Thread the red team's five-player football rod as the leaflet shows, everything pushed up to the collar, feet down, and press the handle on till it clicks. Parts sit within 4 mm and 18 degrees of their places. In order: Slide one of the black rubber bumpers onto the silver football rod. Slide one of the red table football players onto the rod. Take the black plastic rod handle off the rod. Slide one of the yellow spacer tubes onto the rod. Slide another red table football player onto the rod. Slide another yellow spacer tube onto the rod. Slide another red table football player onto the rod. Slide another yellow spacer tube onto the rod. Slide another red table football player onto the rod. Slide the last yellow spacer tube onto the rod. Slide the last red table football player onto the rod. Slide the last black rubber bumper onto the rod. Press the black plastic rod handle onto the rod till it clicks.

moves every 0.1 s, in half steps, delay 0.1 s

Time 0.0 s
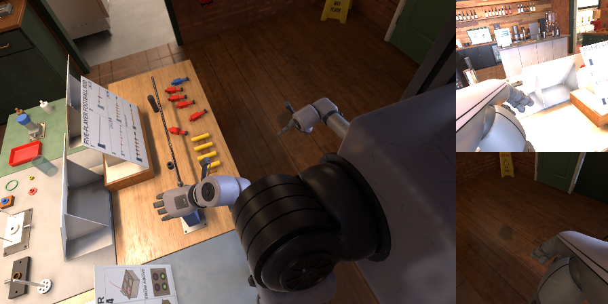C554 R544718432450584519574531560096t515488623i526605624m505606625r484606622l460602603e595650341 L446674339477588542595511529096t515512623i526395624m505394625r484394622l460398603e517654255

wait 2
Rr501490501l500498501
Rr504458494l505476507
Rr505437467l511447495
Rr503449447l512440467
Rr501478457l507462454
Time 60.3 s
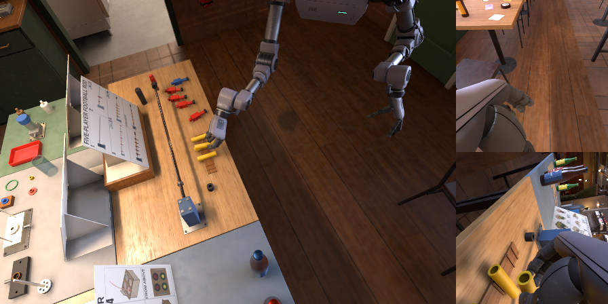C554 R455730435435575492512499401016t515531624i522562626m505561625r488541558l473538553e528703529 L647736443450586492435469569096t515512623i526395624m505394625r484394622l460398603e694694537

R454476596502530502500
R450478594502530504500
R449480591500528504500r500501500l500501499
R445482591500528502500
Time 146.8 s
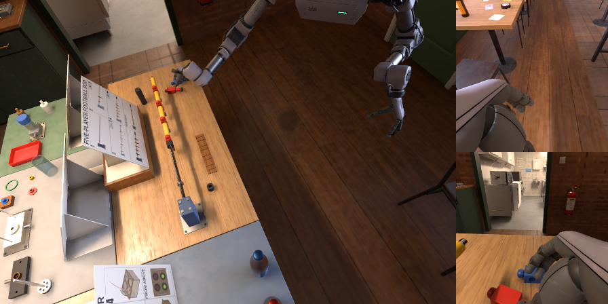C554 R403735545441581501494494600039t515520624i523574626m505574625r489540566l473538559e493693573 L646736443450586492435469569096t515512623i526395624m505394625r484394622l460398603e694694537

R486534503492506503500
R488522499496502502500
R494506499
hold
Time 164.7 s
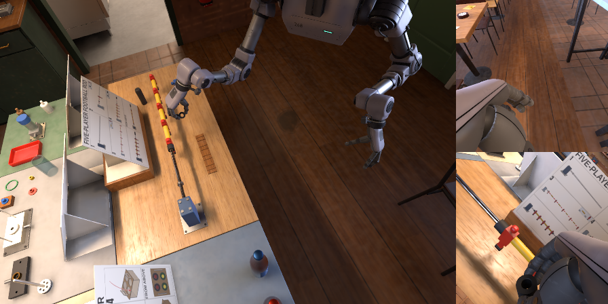C554 R424709460503599510412507453024t515526624i522565626m505564625r488543556l472540551e492699517 L609736408449586500448469579096t515512623i526395624m505394625r484394622l460398603e672694493

B491441467
B492445469
B493453473
B495463479
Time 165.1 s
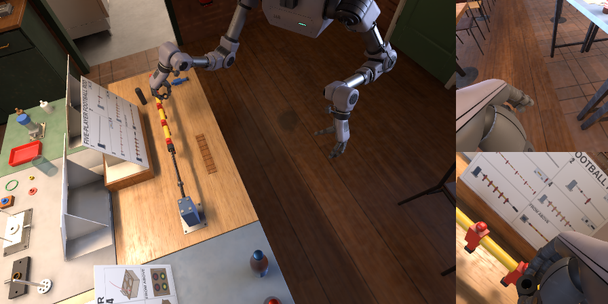C554 R400708494504599509408507461024t515526624i522565626m505564625r488543556l472540551e474699544 L579736424449586505456469584096t515512623i526395624m505394625r484394622l460398603e650694502

B497476486
hold
hold
hold
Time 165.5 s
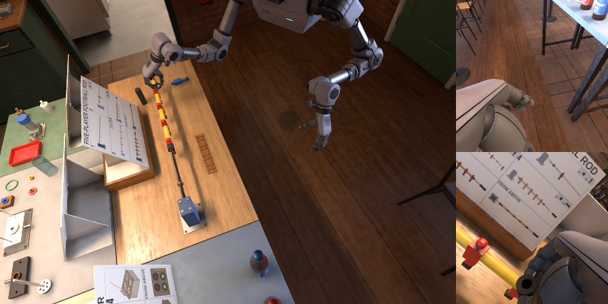C554 R390708509504599509406507465024t515526624i522565626m505564625r488543556l472540551e467699556 L567736432449586507459469586096t515512623i526395624m505394625r484394622l460398603e641694506

hold
hold
hold
hold
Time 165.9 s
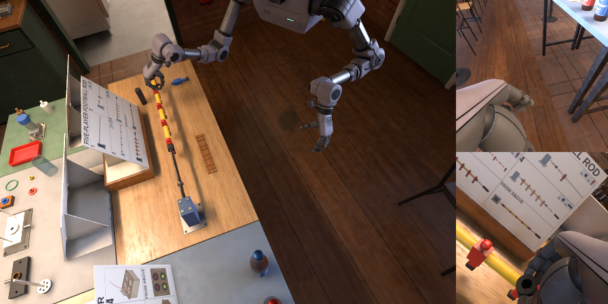C554 R391708509504599509406507465024t515526624i522565626m505564625r488543556l472540551e467699555 L568736431449586507459469586096t515512623i526395624m505394625r484394622l460398603e641694506

hold
hold
R492496515506500503500
R484492535516498504500
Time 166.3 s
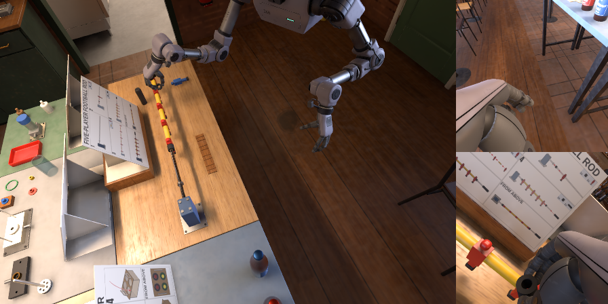C554 R391708509504599509406507465024t515526624i522565626m505564625r488543556l472540551e467699556 L568736431449586507459469586096t515512623i526395624m505394625r484394622l460398603e641694506

R476486556523498506500
R469484569529498507500
R466488579533498507500
R464492581535496508500
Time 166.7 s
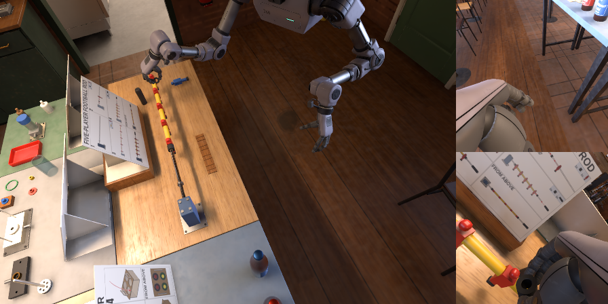C554 R385705522499596528407510465024t515526624i522565626m505564625r488543556l472540551e462697561 L568736431449586507459469586096t515512623i526395624m505394625r484394622l460398603e641694506

R464500581537496510500
R466508581537498510500
R466518583535498510500t501509497
R466526583535496510500t500508498
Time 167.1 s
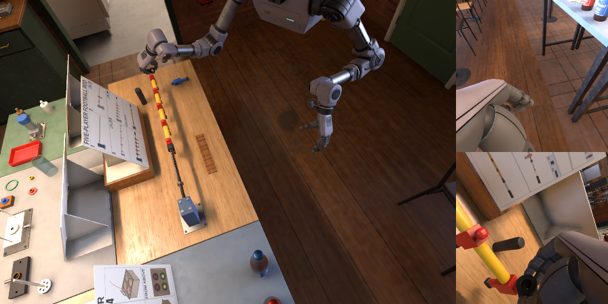C554 R378705539493587550407512466024t515526624i522565626m505564625r488543556l472540551e460697567 L568736431449586507459469586096t515512623i526395624m505394625r484394622l460398603e641694506

R466534579535496510500
R467542573533498509500t501509498i500494498m500497499
R469556551525498507500t502510498
R476566524518498506500i500494498m500496499
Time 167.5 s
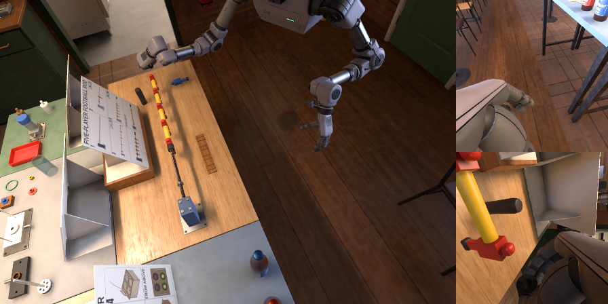C554 R370713559487568572406515468023t514527624i522565625m505565625r488543556l472540551e460698578 L568736431449586507459469586096t515512623i526395624m505394625r484394622l460398603e641694506

R486558501
R493546489
R495524489
Rt500507499i500495499m500499499
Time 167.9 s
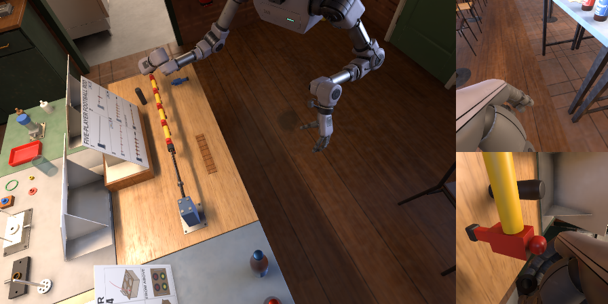C554 R367723560485564575406516469023t515527624i522565625m505564625r488543556l472540551e462699575 L568736431449586507459469586096t515512623i526395624m505394625r484394622l460398603e641694506

hold
hold
R500502500t501507498m500498499
R500500498
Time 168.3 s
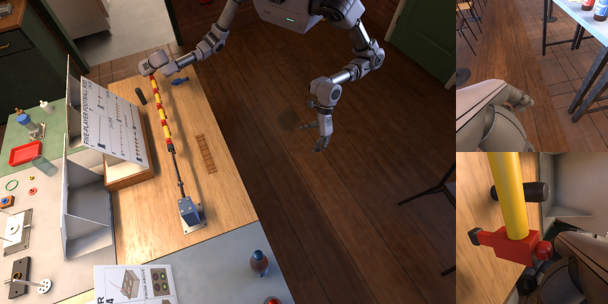C554 R366724559485564575406515468023t514527624i522565625m505565625r488543556l472540551e462699575 L568736431449586507459469586096t515512623i526395624m505394625r484394622l460398603e641694506

R506498484502500500500
R511496469
R514498459502500500500
R514498459
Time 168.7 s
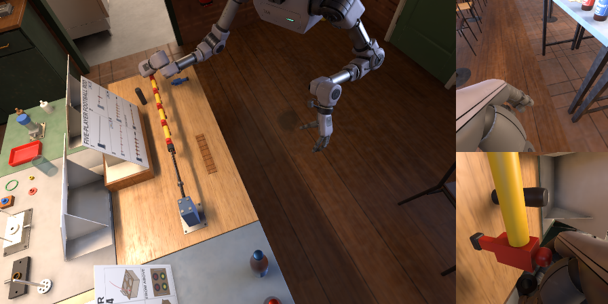C554 R367724556485564576406515468023t514527624i522565625m505565625r488543556l472540551e463699572 L568736431449586507459469586096t515512623i526395624m505394625r484394622l460398603e641694506

R512498465
R509498471502500500500
R514500461
R517500449
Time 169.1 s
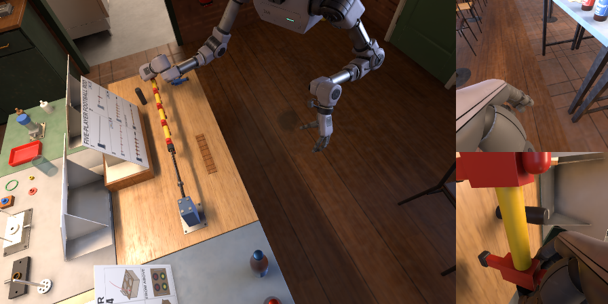C554 R370724547485563576406516469023t514527624i522566626m505565625r488543556l472540551e465699562 L568736431449586507459469586096t515512623i526395624m505394625r484394622l460398603e641694506

R520500440
R522500436
R523500434
R523500434
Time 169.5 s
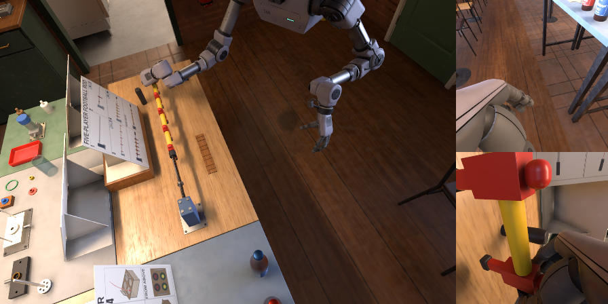C554 R375724534485563576406516469024t514527624i522566626m505565625r488543556l472540551e468698551 L568736431450586507459469586096t515512623i526395624m505394625r484394622l460398603e641694506

R523500434
R523500434t502507499
R523500434
R522500436
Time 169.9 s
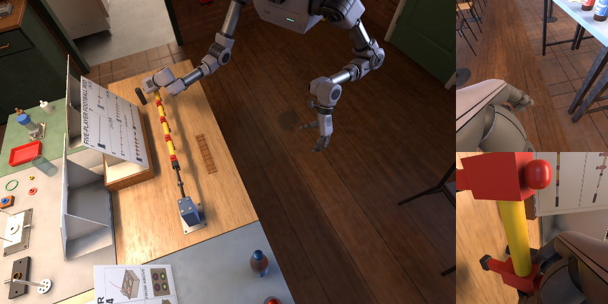C554 R380724520485563577406516469024t514526624i522566626m505565625r488543556l472540551e471695540 L568736431450586507459469586096t515512623i526395624m505394625r484394622l460398603e641694506

R522500440
R520500444
R514500457
R511500473
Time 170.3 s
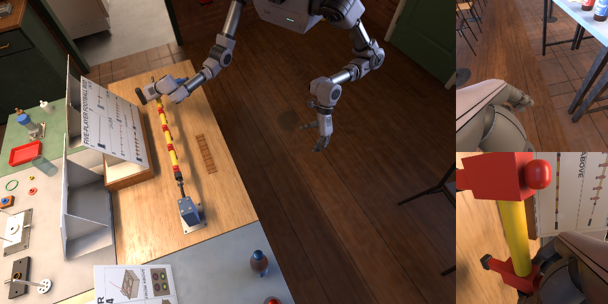C554 R383724509485563577406516469024t515526624i522566626m505565625r488543556l472540551e472692533 L568736431449586507459469586096t515512623i526395624m505394625r484394622l460398603e641694506

R508500483
R505500486
R503500490
R501500494498498500500t502509498m500498500
